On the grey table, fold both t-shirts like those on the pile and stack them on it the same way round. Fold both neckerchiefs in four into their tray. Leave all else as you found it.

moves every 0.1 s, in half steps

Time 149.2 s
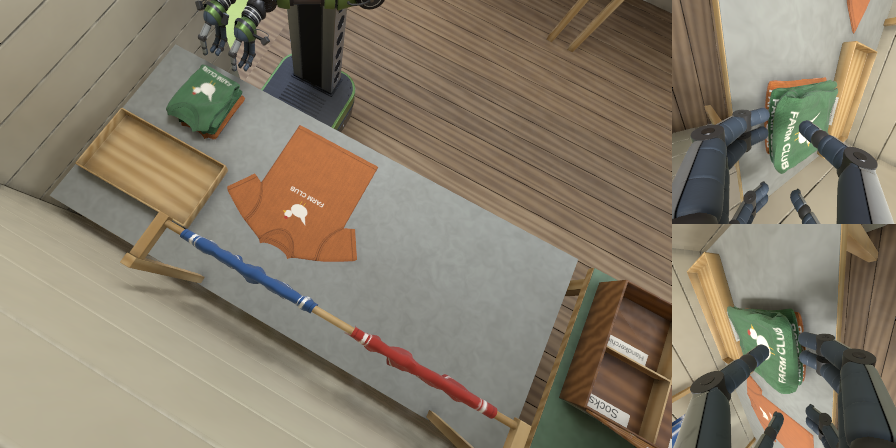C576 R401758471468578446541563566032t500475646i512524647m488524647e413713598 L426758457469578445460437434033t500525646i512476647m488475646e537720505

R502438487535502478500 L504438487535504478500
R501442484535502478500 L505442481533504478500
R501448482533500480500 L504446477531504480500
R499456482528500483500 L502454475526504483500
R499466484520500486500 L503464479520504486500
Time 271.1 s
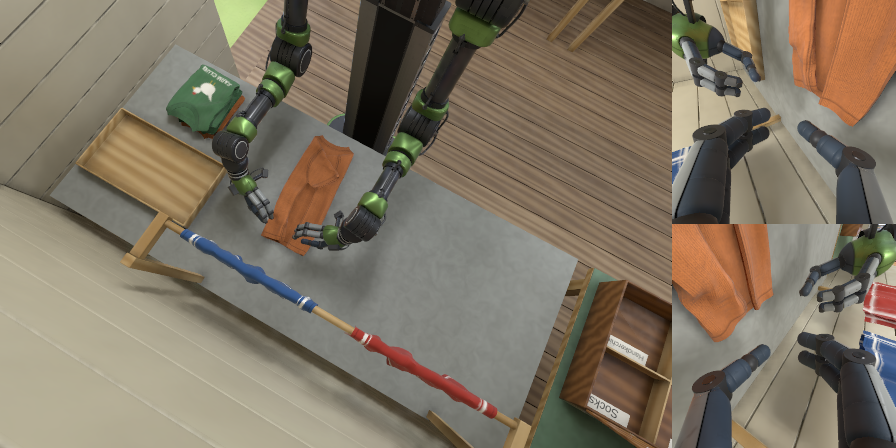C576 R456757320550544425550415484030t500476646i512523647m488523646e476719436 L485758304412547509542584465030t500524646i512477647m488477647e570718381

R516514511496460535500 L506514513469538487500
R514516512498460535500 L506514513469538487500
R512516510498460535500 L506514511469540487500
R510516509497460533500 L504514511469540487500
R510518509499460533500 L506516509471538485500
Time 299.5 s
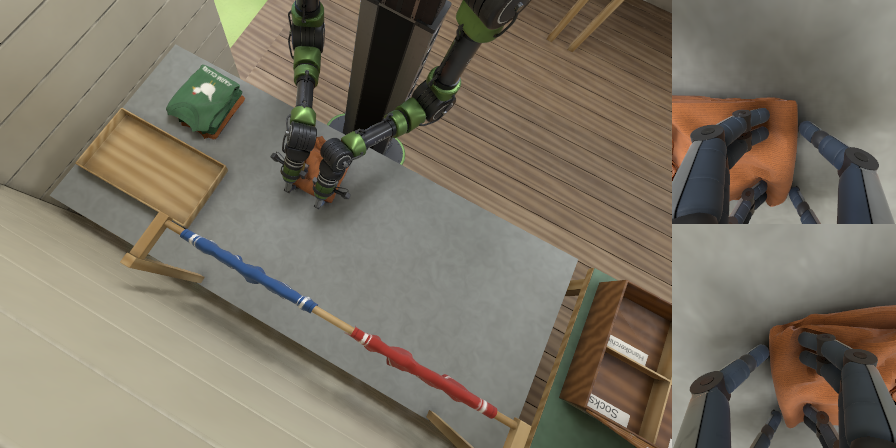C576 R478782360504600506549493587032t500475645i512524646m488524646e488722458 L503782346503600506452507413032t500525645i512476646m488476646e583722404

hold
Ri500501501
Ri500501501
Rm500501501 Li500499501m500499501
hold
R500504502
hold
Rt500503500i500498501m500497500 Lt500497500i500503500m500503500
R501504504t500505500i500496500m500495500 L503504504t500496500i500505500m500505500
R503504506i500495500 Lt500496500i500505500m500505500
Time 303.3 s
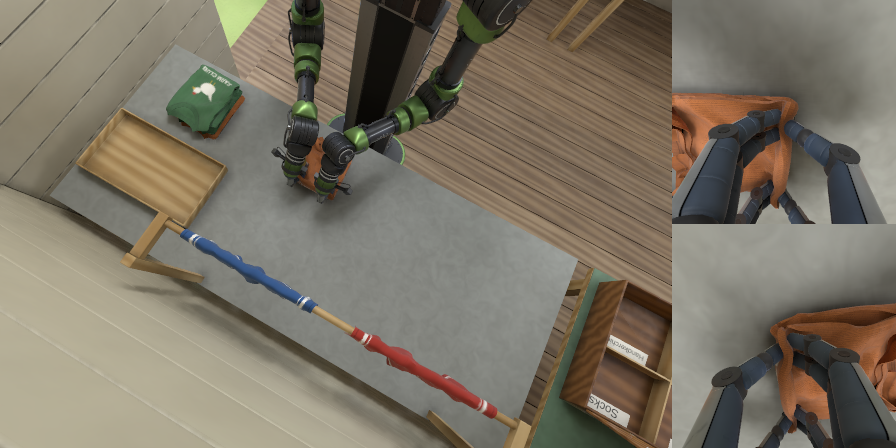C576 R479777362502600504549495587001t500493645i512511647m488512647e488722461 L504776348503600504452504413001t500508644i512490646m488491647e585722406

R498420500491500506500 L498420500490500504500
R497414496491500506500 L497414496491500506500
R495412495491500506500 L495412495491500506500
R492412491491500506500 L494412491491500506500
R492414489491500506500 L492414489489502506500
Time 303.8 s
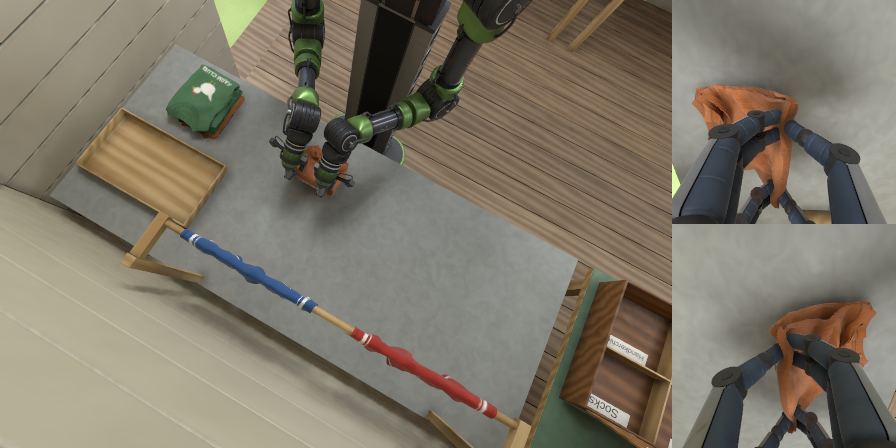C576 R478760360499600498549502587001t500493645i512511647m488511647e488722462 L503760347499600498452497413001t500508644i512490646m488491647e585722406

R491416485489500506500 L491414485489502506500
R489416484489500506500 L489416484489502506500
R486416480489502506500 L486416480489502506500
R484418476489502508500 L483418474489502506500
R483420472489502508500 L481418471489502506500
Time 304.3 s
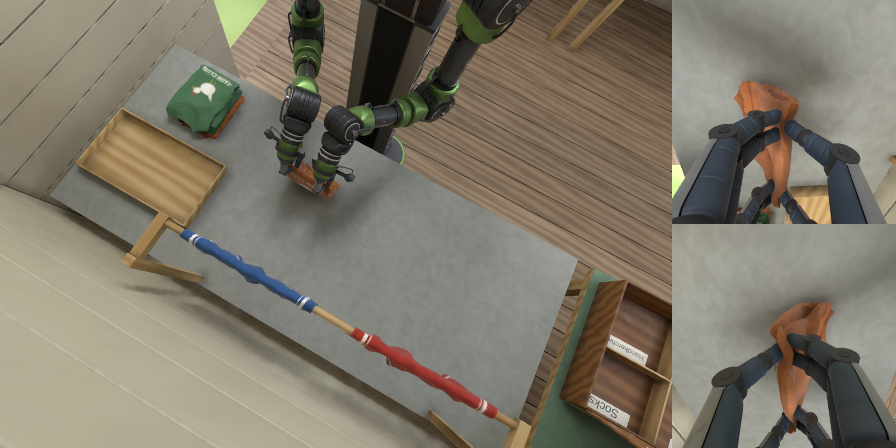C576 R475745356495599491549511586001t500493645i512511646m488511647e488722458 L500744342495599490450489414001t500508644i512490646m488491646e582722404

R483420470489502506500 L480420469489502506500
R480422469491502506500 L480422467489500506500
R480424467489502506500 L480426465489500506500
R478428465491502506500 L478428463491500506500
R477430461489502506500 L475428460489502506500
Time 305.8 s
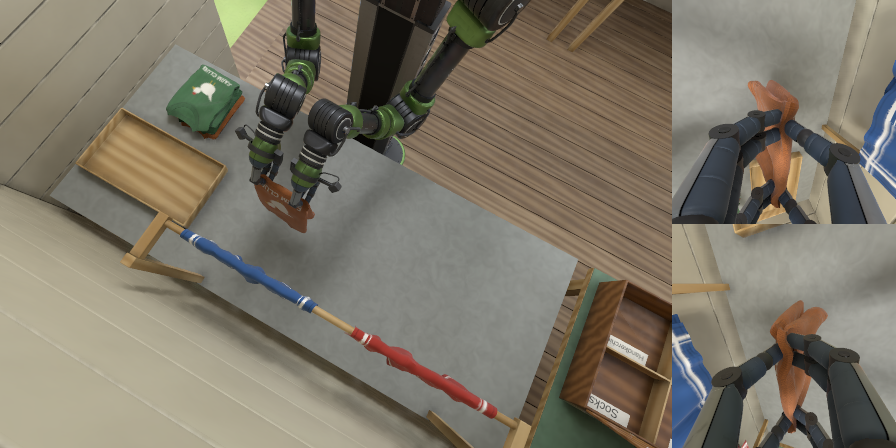C576 R462711333485595474550530581001t500493645i512511646m488511647e485717430 L486711319485595473451469419001t500509644i512490646m488491646e558717387

hold
hold
hold
hold
hold
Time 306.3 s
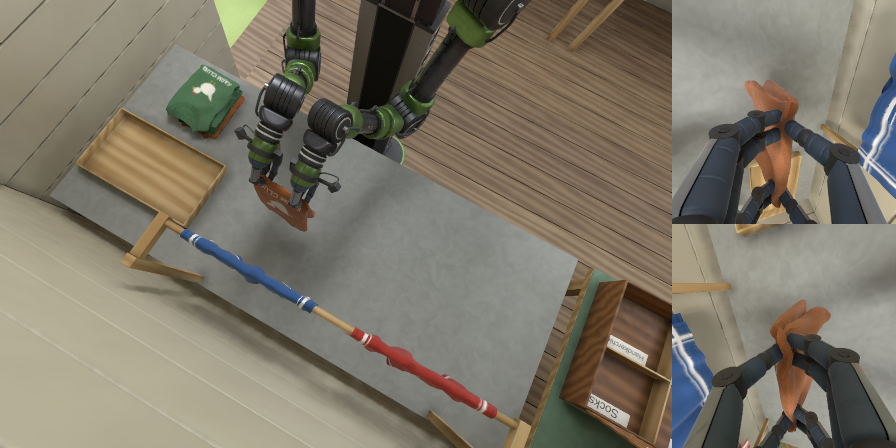C576 R461711333485595473549531581001t500493645i512511646m488511647e485717429 L486710319485595473451469419001t500509644i512490646m488491646e558717387

hold
hold
hold
hold
hold
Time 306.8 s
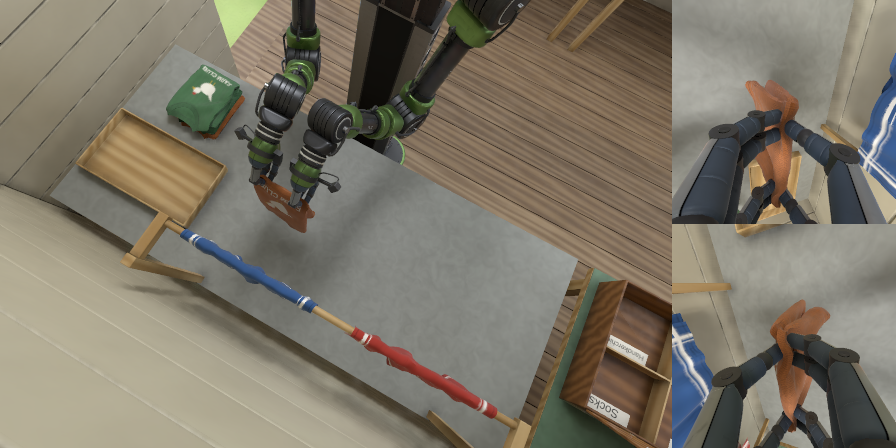C576 R461711333485595473549531581001t500493645i512511646m488511647e485717429 L486710319485595473451469419001t500509644i512490646m488491646e558717387

hold
hold
hold
B498496500
B495490500
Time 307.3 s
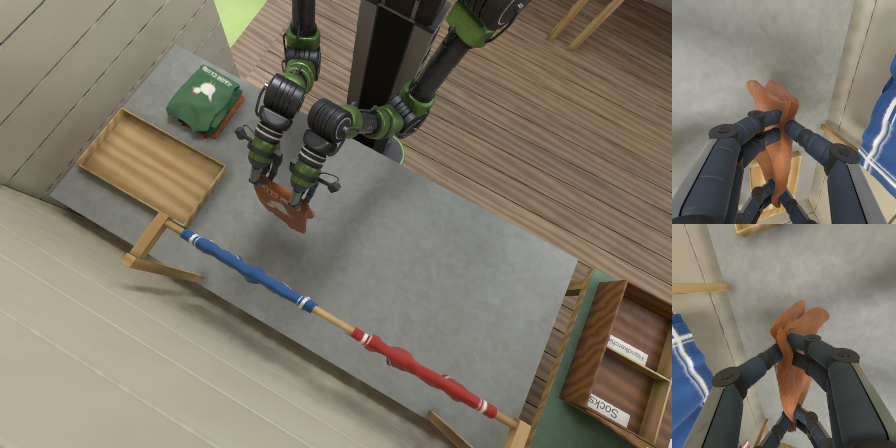C576 R461711333485595474549531581001t500493645i512511646m488511647e485717430 L486710319485595473451469419001t500509644i512490646m488491646e558717387

B491481500
R497496509500500500500 B486472499
B482463499
B479456499
B476451500
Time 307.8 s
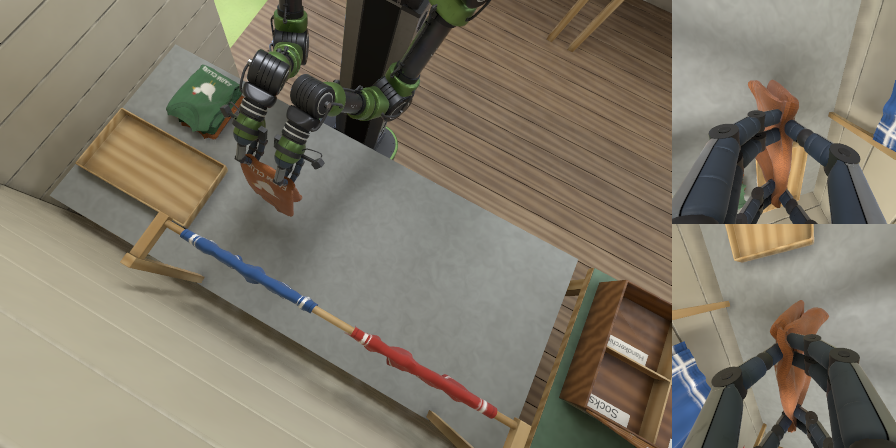C576 R450710350484595474550530581001t500493645i512511646m488511647e475717444 L475710336485595473450469419001t500509644i512490646m488491646e548717401

R498500502 B473446499
B471441499
B469437499
B468435500
B467434499
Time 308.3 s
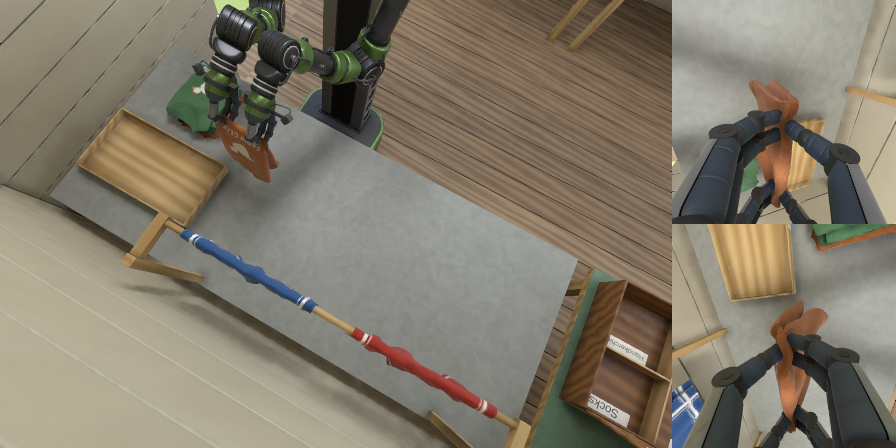C576 R431711379484595474550530581001t500493645i512511646m488511647e457717472 L455710365485595473450469419001t500509644i512490646m488491646e529717430

B467434499
B468435499
B469437499
B471441499
B473446499
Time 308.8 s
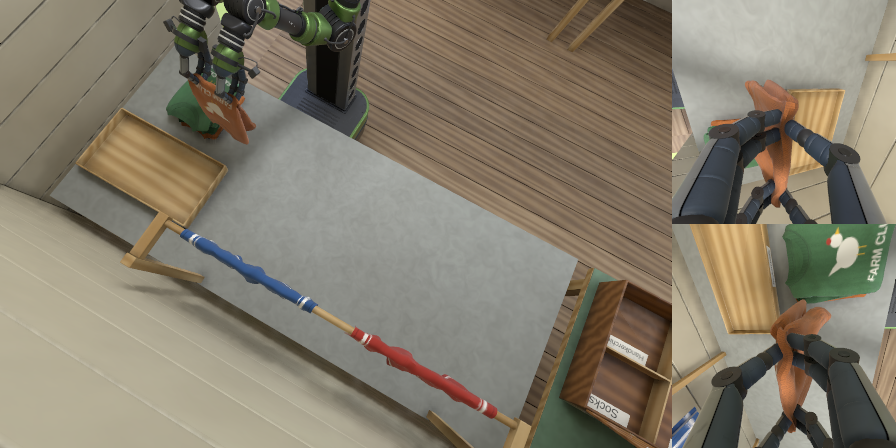C576 R410711410484595474550530581001t500493645i512511646m488511647e436717503 L434710395485595473450469419001t500509644i512490646m488491646e509717460

B476451499
B479457499
B482464500
B486472500
B490480500
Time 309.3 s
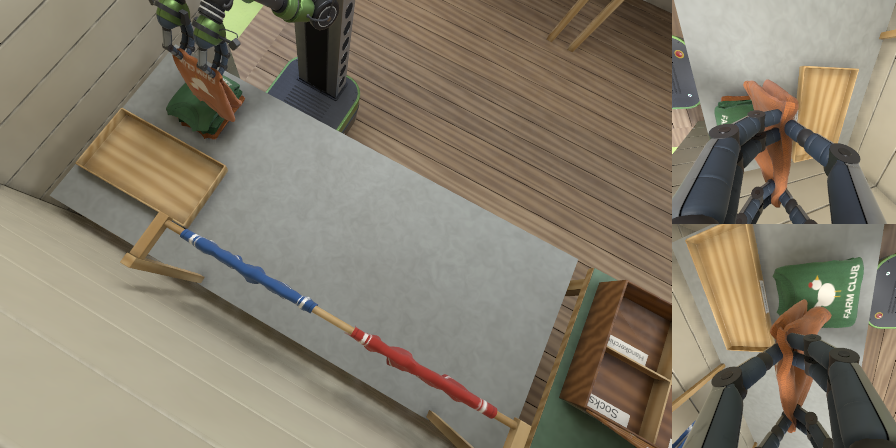C576 R398711428485595474550531581001t500493645i512511646m488511647e424717522 L422710414485595473450469419001t500509644i512490646m488491646e496717480

B495489500
hold
hold
hold
hold
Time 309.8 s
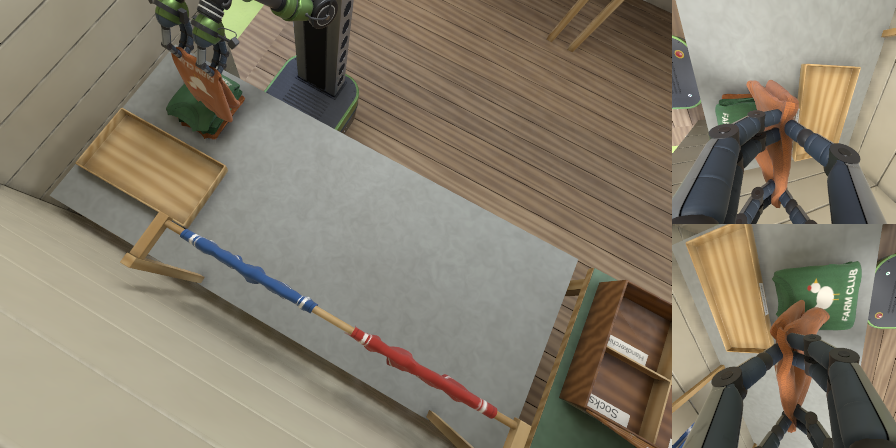C576 R398711429484595474550530581001t500493645i512511646m488511647e422717525 L422711414485595473450469419001t500509644i512490646m488491646e494717482

L499496506500500500500
hold
hold
hold
hold
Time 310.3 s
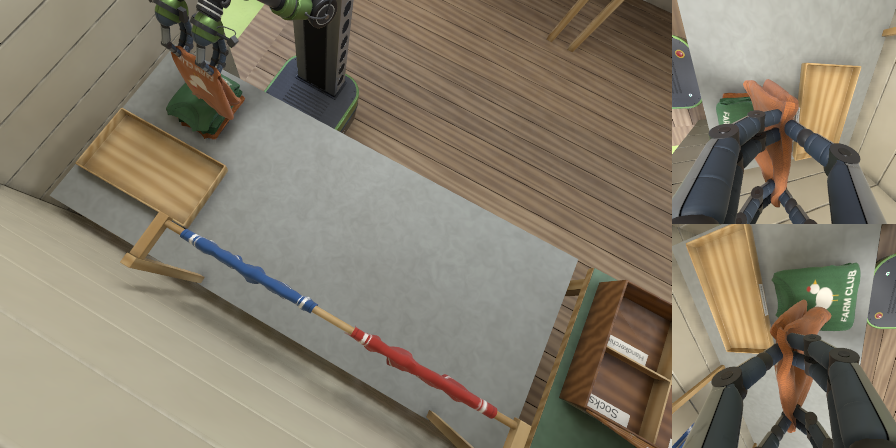C576 R397711429484595474550530581001t500493645i512511646m488511647e422717525 L422710415485595473450469419001t500509644i512490646m488491646e494717482

hold
hold
hold
hold
hold
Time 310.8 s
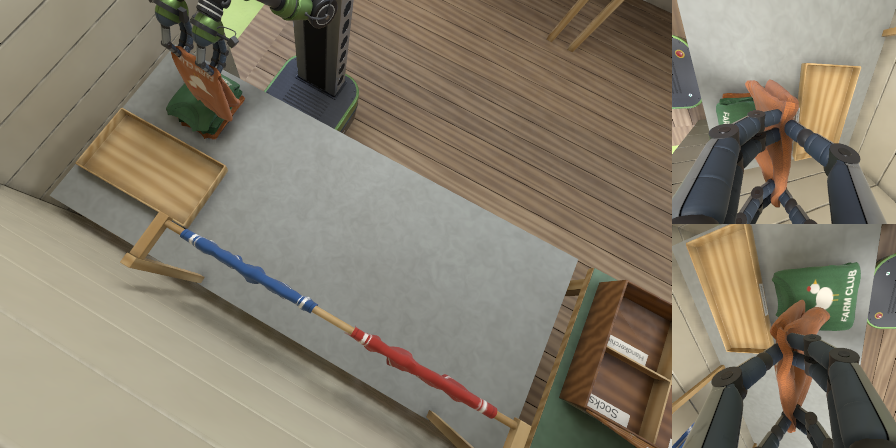C576 R397711429484595474550530581001t500493645i512511646m488511647e422717525 L422710415485595473450469419001t500509644i512490646m488491646e494717482

hold
hold
hold
hold
hold
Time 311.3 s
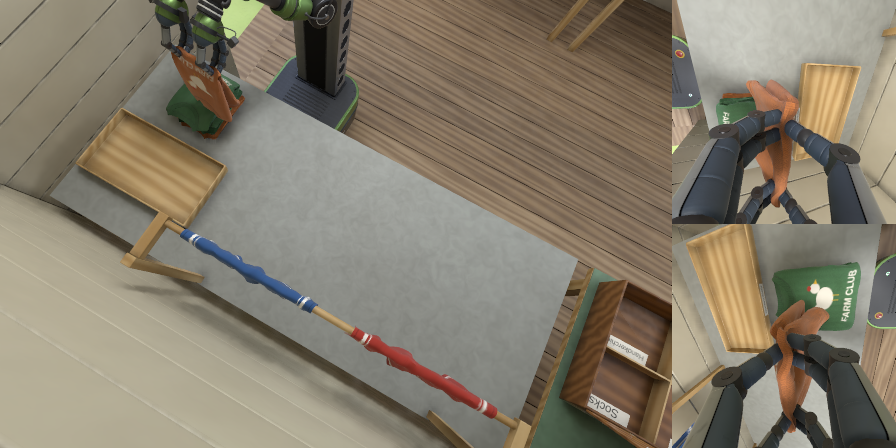C576 R397711429484595474550530581001t500493645i512511646m488511647e422717525 L422710415485595473450469419001t500509644i512490646m488491646e494717482

hold
hold
hold
hold
hold
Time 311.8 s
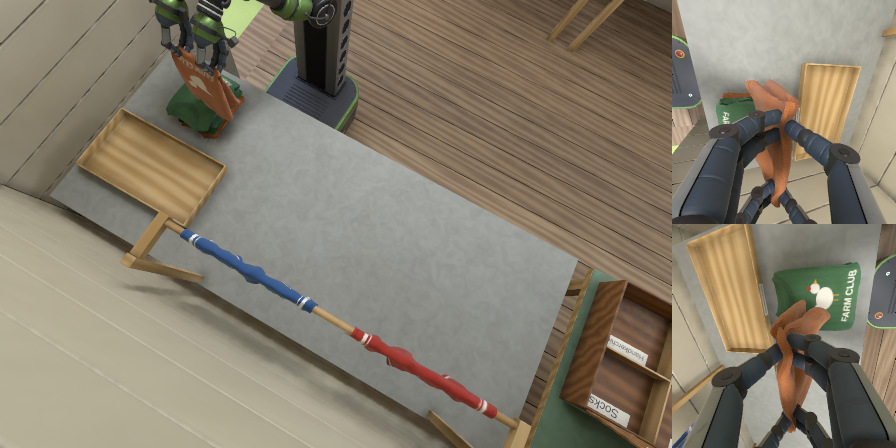C576 R397711429484595474550530581001t500493645i512511646m488511647e422717525 L422710415485595473450469419001t500509644i512490646m488491646e494717482

hold
hold
hold
hold
hold
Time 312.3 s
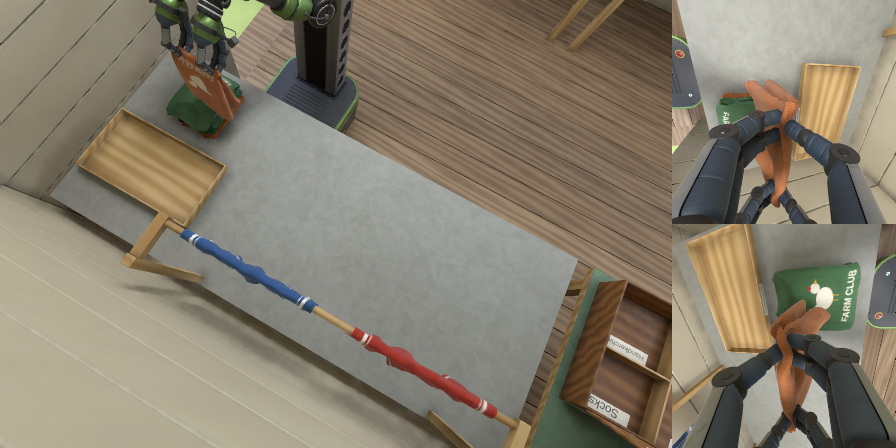C576 R397711429484595474550530581001t500493645i512511646m488511647e422717525 L422710415485595473450469419001t500509644i512490646m488491646e494717482

hold
R493496497 L493498497
R484496491 L486496490
R472494480498500500500 L473494482
R461494474 L463494474498502500500
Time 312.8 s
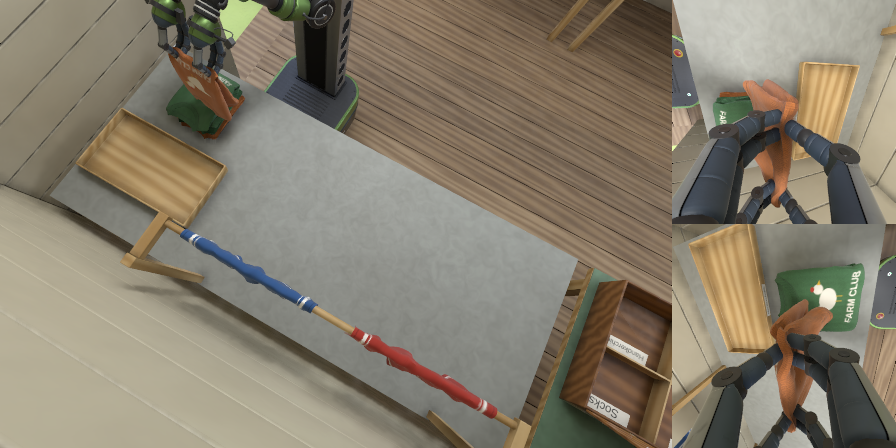C576 R395710427484595474550531581001t500493645i512511646m488511647e421717524 L419710413485595473450469419001t500509644i512490646m488491646e493716481

R450494468498502500500 L452494468
R443494463496502501500 L445496463498502502500
R439494462 L441496461
R436496460496502503500 L438498460498502502500
R432496461 L434498460496502503500
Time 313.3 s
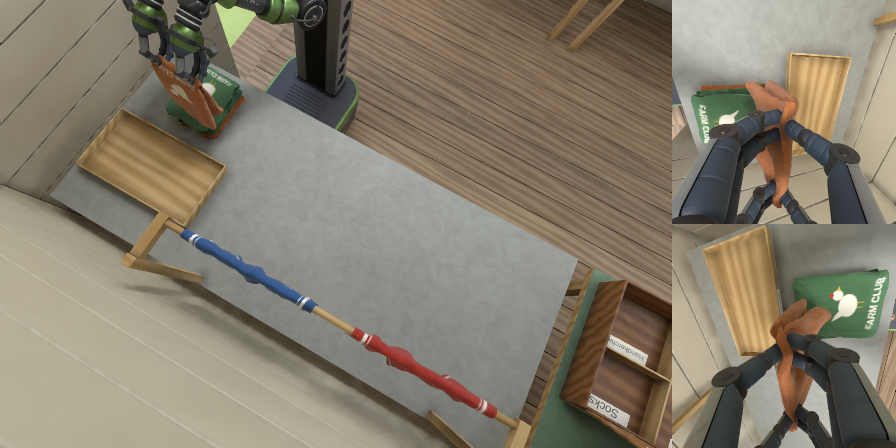C576 R384710420484595472551532580001t500493645i512511646m488511647e417714518 L408710405484595473449468420001t500509644i512490646m488491646e485712476

R430500461496504501500 L430500461496504501500
R427504464496504501500 L429504463496504501500
R429510465496506501500 L429508465496504501500
R440516468494504501500 L442516467494504503500
R454526469494504501500 L456526469494504503500
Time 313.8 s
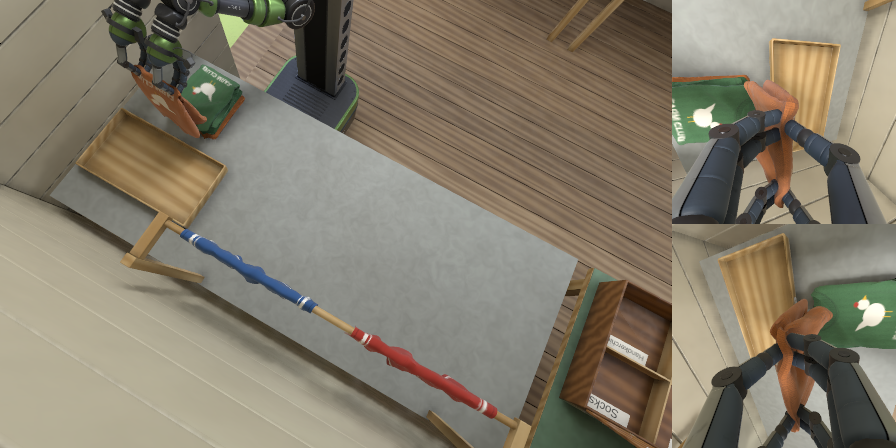C576 R370711412483594471553534578001t500493645i512511646m488511647e412711513 L395711398483594471447466422001t500509644i512490646m488491646e477707471

R474544476492502503500 L474546476492502503500
R487560484491502506500 L487560484491502506500
R500570500487500508500 L500570498487500508500
R509568515485500509500 L508568513486500511500
R520556533484498511500 L520556533484500511500
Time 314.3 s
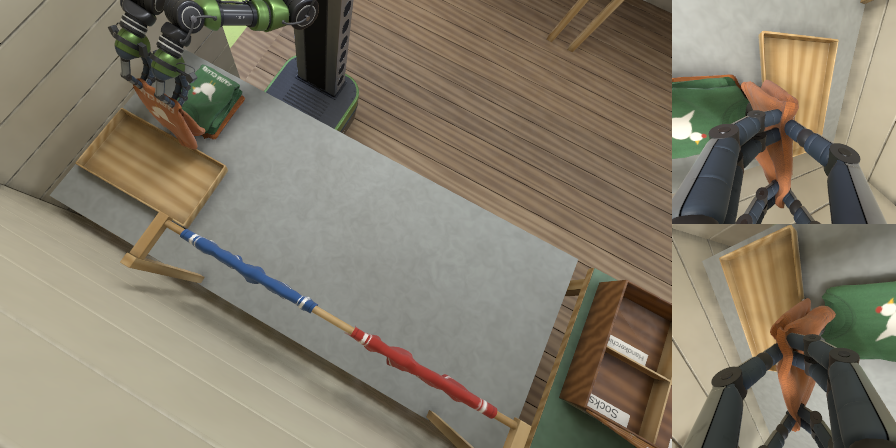C576 R368723410479591465552541575001t500493645i512511646m488511647e413713518 L393723396479591465448459425001t500509644i512490646m488492646e480709473

R529540550482498511500 L529540550482498511500
R537528563482498513500 L537528563482498511500
R542522570482498513500 L542524570482498513500
R542522570482498513500 L542522570482498513500
R542524568480498514500 L542524568482498513500
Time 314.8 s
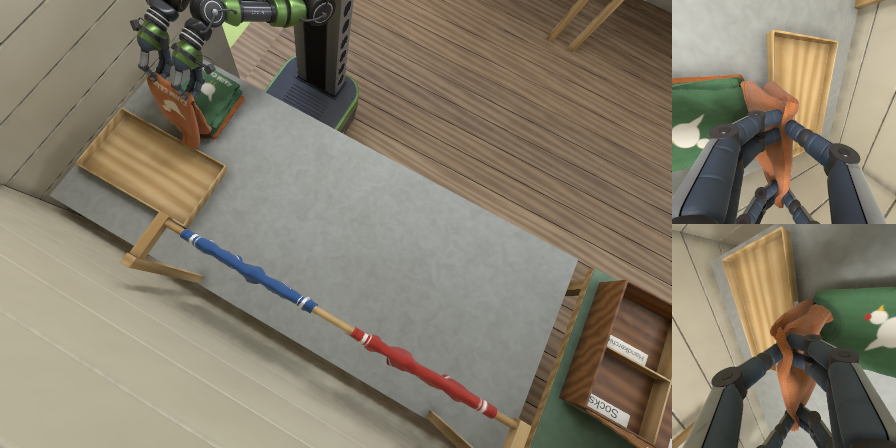C576 R375729422472584454547554570001t500493645i512511646m488511646e419720536 L399729407472584454453446430000t500509644i512490646m488492646e493717485

R537526563482498511500 L539524562482498511500
R534526557484498511500 L534524557482498511500
R528522546485498509500 L528522548486498511500
R522516537489498508500 L522518537489498508500
R514510524493498505500 L514512524
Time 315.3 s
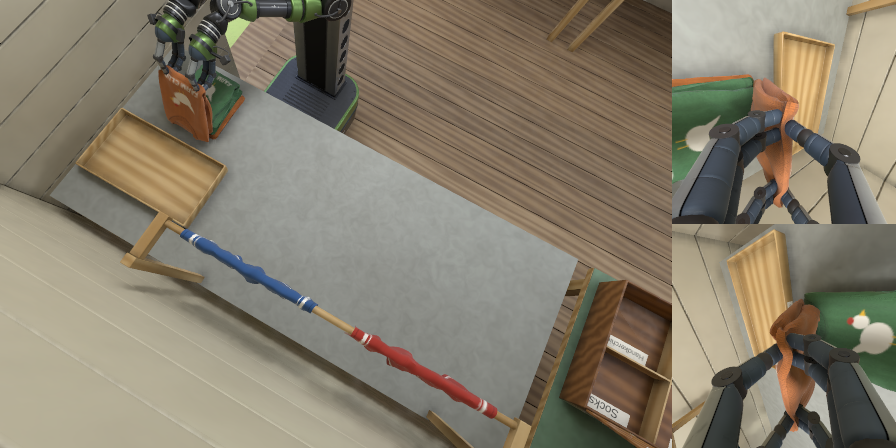C576 R380733431468577446542563565001t500493645i512511646m488511646e424722553 L405733417468577446458437435000t500509644i512490646m488492646e506721493

L508504513496500503500
hold
hold
hold
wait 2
L502500502
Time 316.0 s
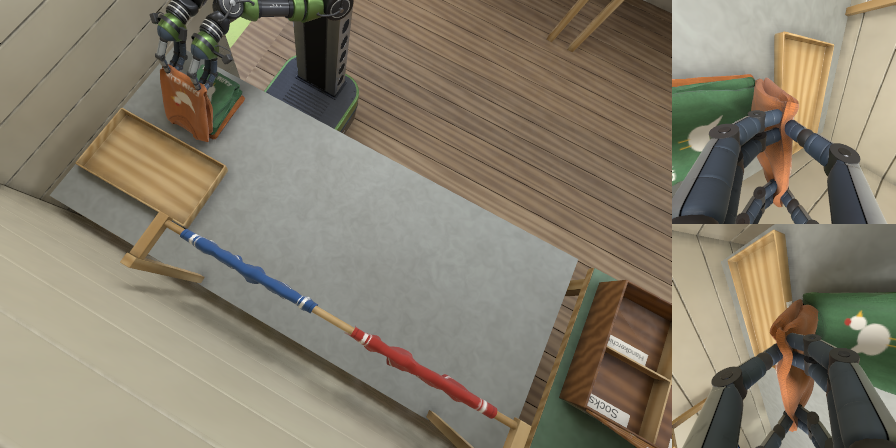C576 R381733432467577445542564564001t500493645i512511646m488511646e425722556 L405733418467577445458436436000t500509644i512490646m488492646e508721494

R503498504 L502500502
hold
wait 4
R505504507498500500500 L508502509498500500500
R509508515496500503500 L511508516496500503500
R517516526492500503500 L517516528492500503500
